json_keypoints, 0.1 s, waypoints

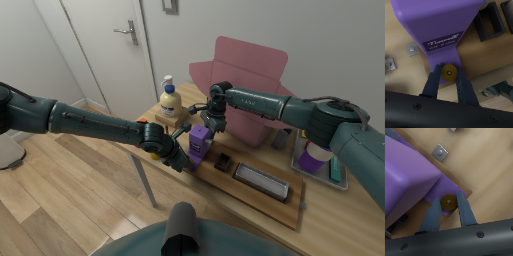R 557 -85 40, -7 18 -98, 94 34 -1, 27. L 445 -6 41, 21 -44 -87, -90 -43 0, 27. Base. Head -3 44. Camera 111 -4 535, 71 -3 -70, -5 -100 0
{"right": {"points": [566.3, -105.9, 157.7, 535.0, -92.6, 40.2, 579.6, -76.6, 39.7]}, "left": {"points": [419.7, 46.6, 145.1, 424.2, -16.5, 40.5, 466.6, 3.8, 40.5]}, "base": [0.0, 0.0, 0.000], "head": [-0.049, 0.773]}

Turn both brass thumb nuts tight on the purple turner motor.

{"right": {"points": [571.0, -103.5, 157.0, 535.8, -98.3, 39.5, 579.7, -70.8, 39.0]}, "left": {"points": [407.9, 38.2, 146.1, 421.6, -24.4, 41.1, 464.3, 8.5, 41.0]}, "base": [0.0, -0.1, 0.000], "head": [-0.034, 0.774]}
